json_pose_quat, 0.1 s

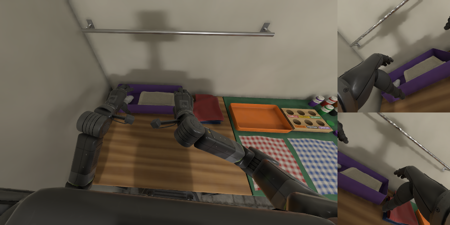R 435 5 1003, 55 13 -82, 83 3 56, 96, tips 15 -12 123, 21 106 124, 3 107 125, -12 106 121, -28 105 102. L 438 226 1004, 56 -8 -83, -83 -3 -56, 96, tips 15 13 123, 21 -106 124, 4 -106 125, -13 -107 122, -28 -105 102. Base. Head 5 52. Camera 72 7 1417, 60 5 -80, 9 -100 0
{"right": {"position": [0.435, 0.005, 1.003], "rotation": [0.164, 0.653, 0.697, 0.246], "gripper": 0.096, "thumb": [0.015, -0.012, 0.123], "index": [0.021, 0.106, 0.124], "middle": [0.003, 0.107, 0.125], "ring": [-0.012, 0.106, 0.121], "little": [-0.028, 0.105, 0.102]}, "left": {"position": [0.438, 0.226, 1.004], "rotation": [0.175, -0.679, 0.673, -0.236], "gripper": 0.096, "thumb": [0.015, 0.013, 0.123], "index": [0.021, -0.106, 0.124], "middle": [0.004, -0.106, 0.125], "ring": [-0.013, -0.107, 0.122], "little": [-0.028, -0.105, 0.102]}, "base": [0.000, 0.000, 0.000], "head": [0.087, 0.906]}

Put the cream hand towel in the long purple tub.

{"right": {"position": [0.422, 0.002, 1.004], "rotation": [0.167, 0.652, 0.696, 0.249], "index": [0.021, 0.105, 0.125], "middle": [0.004, 0.107, 0.125], "ring": [-0.012, 0.107, 0.121], "little": [-0.028, 0.104, 0.102]}, "left": {"position": [0.425, 0.225, 1.004], "rotation": [0.180, -0.673, 0.675, -0.243], "ring": [-0.012, -0.107, 0.122], "little": [-0.028, -0.104, 0.102]}}
